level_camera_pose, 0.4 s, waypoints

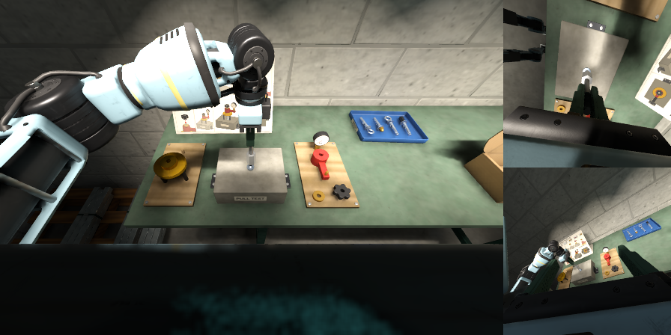R 353 40 -21, -18 22 96, 93 35 10, 110. L -3 336 347, 0 100 0, -1 0 100, 11. Base. Head 0 53. Camera 541, 0 80 60, 100 0 0
R588510245482522596593535510110 L499584337500600500499500600011 B500500500 E500500

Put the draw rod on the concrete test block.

L499587336500600500496500600000
